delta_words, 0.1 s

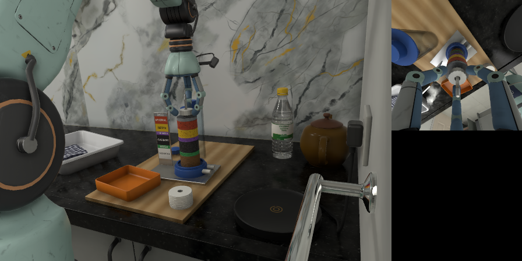R -38 171 804, 0 100 -1, -17 -1 -99, 42, tips 0 -29 147, 25 14 147, -25 14 147. Base. Camera 369, -2 28 96, 100 7 0

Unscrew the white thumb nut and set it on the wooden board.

R right 0 tipaway 0 close 2t500503500i497498500m502499500
